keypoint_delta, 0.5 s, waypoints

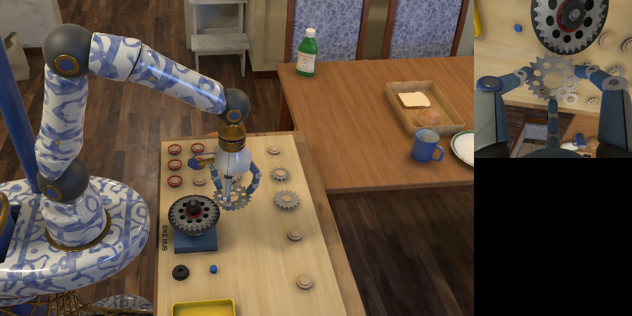R 1 820 809, 1 100 0, 22 0 97, 72, tips 0 -42 147, 39 23 147, -38 22 147. Base. Camera 995, 1 66 75, 100 -1 0

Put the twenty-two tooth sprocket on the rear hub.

R409504499501501515494500487t500515496i481489495m518489495 B500500500
